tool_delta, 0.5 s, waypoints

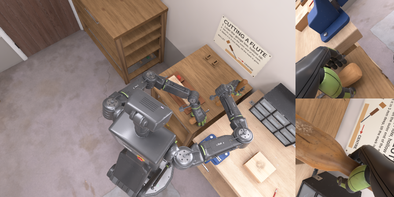R 565 1254 616, 81 56 -20, 11 20 97, 12, tips 15 30 124, 21 57 125, 4 56 125, -12 56 122, -28 58 109. L 293 1404 477, -3 100 7, -55 -8 83, 61, tips 14 -8 124, 20 -84 125, 4 -84 125, -12 -84 121, -27 -85 109. Base. Camera 2278, -2 91 42, 100 2 0

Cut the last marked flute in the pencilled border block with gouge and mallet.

R500500499500500501488t504533486i499480492m501488496r500494500l500494500 L496502500509496507499t500500500i501500500m500500500r500499500l500499500 B500500500
